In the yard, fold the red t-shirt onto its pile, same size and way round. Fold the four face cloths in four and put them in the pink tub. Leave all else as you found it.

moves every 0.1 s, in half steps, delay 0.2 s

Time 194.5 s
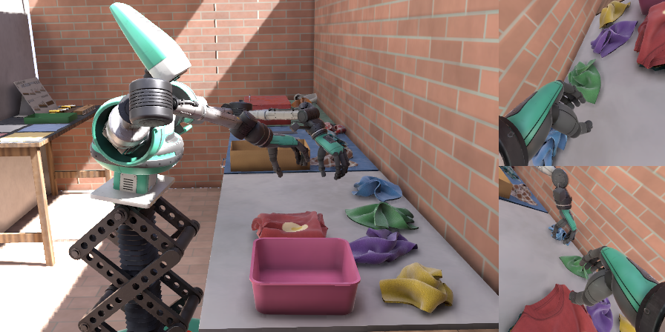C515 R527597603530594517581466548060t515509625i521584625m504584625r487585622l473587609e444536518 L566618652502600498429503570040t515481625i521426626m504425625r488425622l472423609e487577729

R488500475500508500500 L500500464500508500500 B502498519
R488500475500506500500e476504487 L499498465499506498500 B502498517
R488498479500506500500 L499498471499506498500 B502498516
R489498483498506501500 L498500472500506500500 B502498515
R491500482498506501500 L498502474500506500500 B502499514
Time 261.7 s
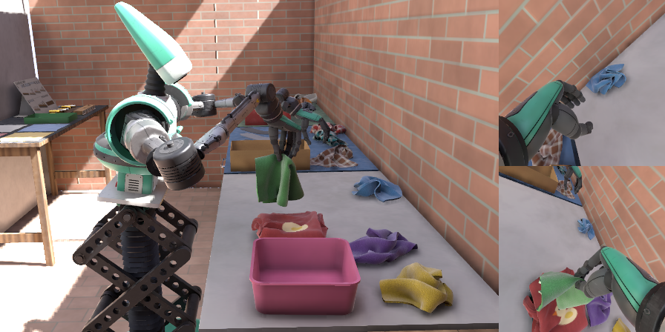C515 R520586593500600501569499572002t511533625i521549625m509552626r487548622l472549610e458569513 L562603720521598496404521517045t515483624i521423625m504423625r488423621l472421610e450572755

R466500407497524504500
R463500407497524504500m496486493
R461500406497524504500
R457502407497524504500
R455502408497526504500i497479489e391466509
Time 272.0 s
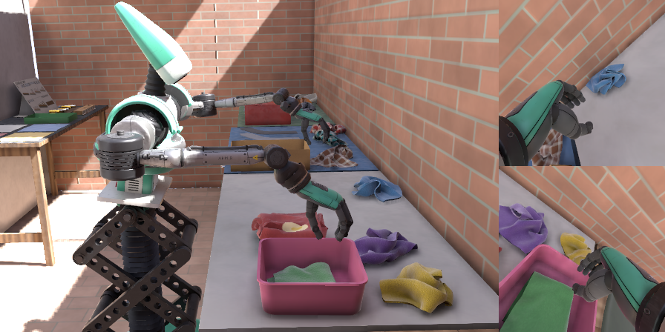C515 R542610507509600500599491494026t515526624i521568625m504568625r488568621l473570610e429562504 L562603720521598496404521517045t515483624i521423625m504423625r488423621l472421610e450572755

B500486500
R499500498 B500472500
B500461500
B500454500
B500455500
B500461501
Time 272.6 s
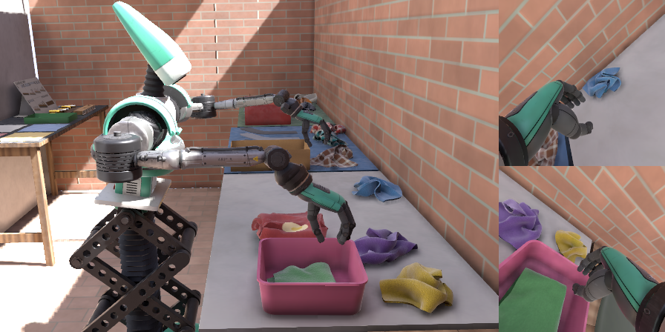C515 R542610498509600499599491494026t515526624i521568625m504568625r488568621l473570610e429562494 L562603711521598496404521517045t515483624i521423625m504423625r488423621l472421610e450572745

B500473500
hold
R499496507498500501500
hold
hold
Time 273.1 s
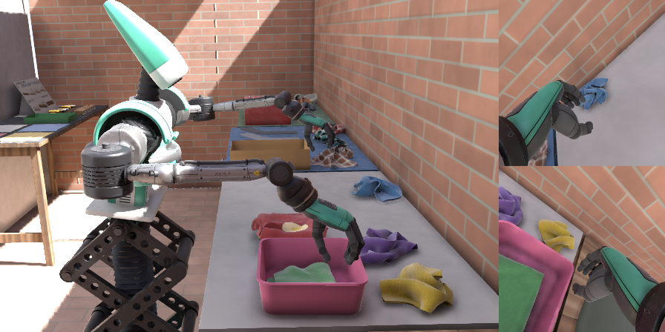C515 R542611479509600500599491494026t515526624i521568625m504568625r488568621l473570610e429562478 L563602692521598497404521518045t515483624i521423625m504423625r488423621l472421610e451572729

hold
R500502496
hold
hold
hold
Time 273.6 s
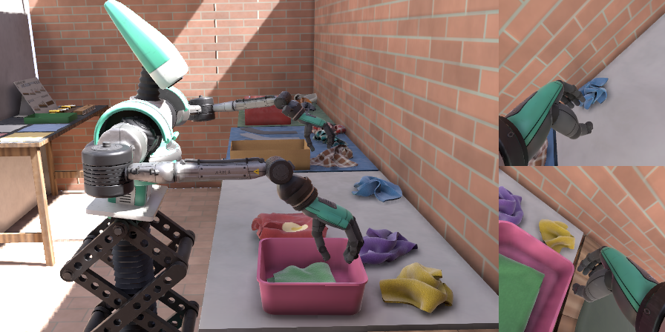C515 R542610480508600500599492494026t515526624i521568625m504568625r488568621l473570610e429562478 L563602693521598496404521518045t515483624i521423625m504423625r488423621l472421610e451572729

hold
hold
R518500509500492500500t500502500i500499500m500499500r500498500l500498500
R537500522500482500500t501508498i500496499m500498499
R553502532501474502500t500503500i500499500m500499500
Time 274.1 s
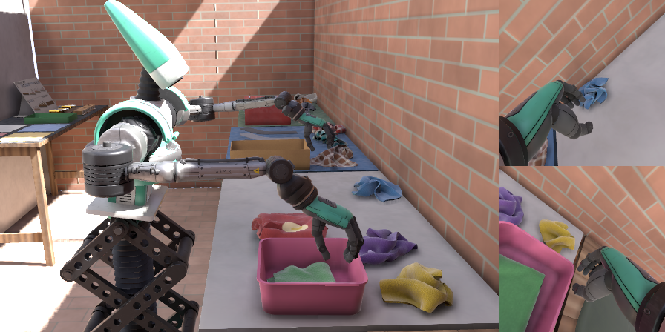C515 R542610481508600500599492494026t515526624i521568625m504568625r488568621l473570610e429562478 L563602693521598496404521517045t515483624i521423625m504423625r488423621l472421610e451572729

R561504535499472503500t500507498i500496499m500498499
R564506536499470503500t500499500i501500500m500500501
R563506534499470503500t500497500m500499500
R560508531498472501500t500495502
R555512527498474501500t500497501i500501501
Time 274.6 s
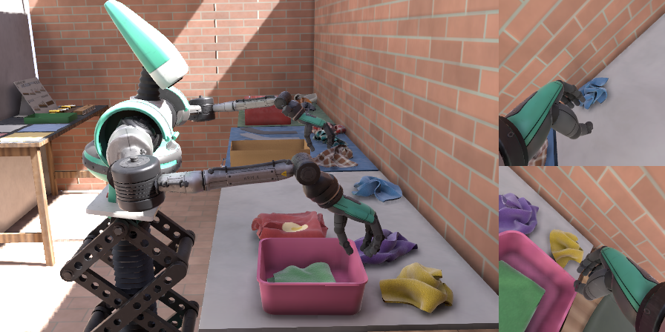C515 R555611488506600501599493516017t515533623i521564625m504565625r488566621l473568610e445571481 L563603693521598496404521517045t515483624i521423625m504423625r488423621l472421610e451572729

R551516522500476500500
R546524518500476500500
R543540515498478501500
R540556514498480501500
R532568511498486501500
